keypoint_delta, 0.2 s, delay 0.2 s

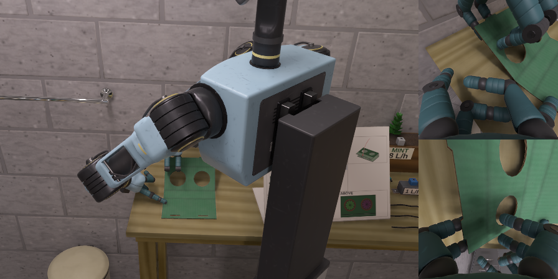R -93 878 1235, 0 100 2, 4 2 -100, 30, tips 19 -23 109, 19 23 109, -19 23 109, -19 -23 109. L -163 902 1194, 56 54 64, 70 11 -70, 25, tips 19 -25 104, 19 -66 131, -19 22 85, -19 100 107. Base. Camera 927, 2 52 85, 100 -4 0

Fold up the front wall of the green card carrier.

R500486464500486537499502548t500500500i500500500m500500500r500500500 L503510497489497513496491506t500500500m500500500r500486513 B500500500
